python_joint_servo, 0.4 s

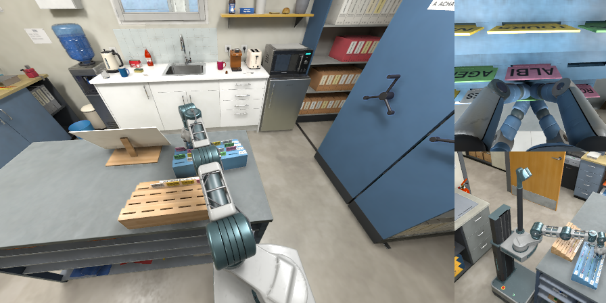R joints -56 42 71 17 -11 80 -27, 725 302 78, 18 8 -98, 60 78 17, 2, tips 0 -11 157, 11 0 156, 0 11 157, -11 0 157. Torso joints 587. Base. Camera 21 156 703, 71 -6 -70, -9 -100 0
arm.servo_j([-0.970, 0.729, 1.245, 0.293, -0.198, 1.403, -0.468])
arm.gripper.move(0.002)
arm.move_thumb(0.000, -0.011, 0.157)
arm.move_index(0.011, 0.000, 0.156)
arm.move_middle(0.000, 0.011, 0.157)
arm.move_ring(-0.011, 0.000, 0.157)
torso.move(0.587)
base.move(0.000, 0.000, 0.000)

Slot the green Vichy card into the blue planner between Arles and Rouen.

arm.servo_j([-0.953, 0.699, 1.163, 0.459, -0.129, 1.320, -0.526])
arm.gripper.move(0.000)
arm.move_thumb(0.000, -0.002, 0.153)
arm.move_index(-0.002, -0.001, 0.149)
arm.move_middle(-0.002, -0.004, 0.148)
arm.move_ring(0.004, -0.001, 0.148)
torso.move(0.589)
